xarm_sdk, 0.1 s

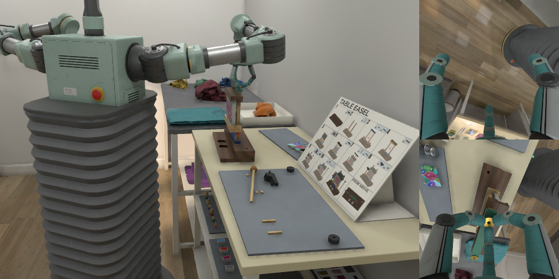R 413 -396 292, 1 0 -100, -21 98 0, 15, tips 0 -16 132, 13 7 132, -14 7 133. L 321 351 281, -1 0 -100, 0 -100 0, 142, tips 0 82 146, 72 -41 146, -72 -41 146. Base. Camera -999 -752 571, 89 30 -33, 33 -94 2
right.set_servo_cartesian([412.7, -395.9, 292.4, -180.0, 0.3, -168.1])
right.set_gripper_position(90)
right.move_thumb(0.0, -15.5, 132.3)
right.move_index(13.5, 7.4, 132.4)
right.move_middle(-13.9, 7.2, 132.5)
left.set_servo_cartesian([321.4, 350.9, 280.8, -179.9, 0.4, 0.0])
left.set_gripper_position(850)
left.move_thumb(0.0, 82.2, 146.1)
left.move_index(72.0, -41.4, 146.2)
left.move_middle(-71.9, -41.2, 145.9)
base.move(0.0, 0.0, 0.0)

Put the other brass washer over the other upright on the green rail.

right.set_servo_cartesian([413.0, -395.6, 283.3, -180.0, 0.3, -168.1])
right.set_gripper_position(0)
right.move_thumb(0.0, -13.4, 131.2)
right.move_index(8.6, 5.0, 129.3)
right.move_middle(-8.8, 5.0, 129.4)
left.set_servo_cartesian([321.4, 350.7, 280.9, -180.0, 0.4, 0.0])
left.move_thumb(0.0, 82.6, 146.9)
left.move_index(71.1, -41.5, 146.1)
left.move_middle(-71.5, -41.1, 146.0)
